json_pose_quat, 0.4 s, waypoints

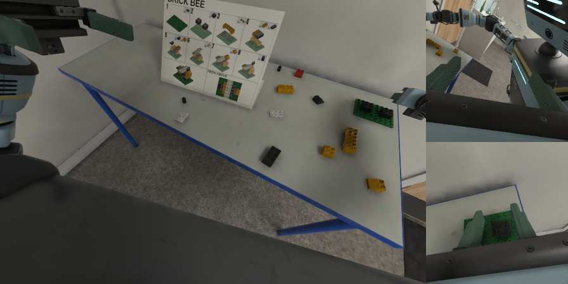R 761 -493 86, 81 -23 -53, -28 -96 0, 43. L 377 223 361, -16 -98 -7, -94 13 33, 110. Base. Camera 209 18 452, 52 14 -84, 26 -97 0
{"right": {"position": [0.761, -0.493, 0.086], "rotation": [0.066, 0.867, -0.123, 0.479], "gripper": 0.043}, "left": {"position": [0.377, 0.223, 0.361], "rotation": [0.587, 0.560, -0.470, 0.349], "gripper": 0.110}, "base": [0.000, 0.000, 0.000]}

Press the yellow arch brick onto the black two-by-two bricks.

{"right": {"position": [0.751, -0.476, 0.100], "rotation": [0.034, 0.882, -0.065, 0.466], "gripper": 0.089}}
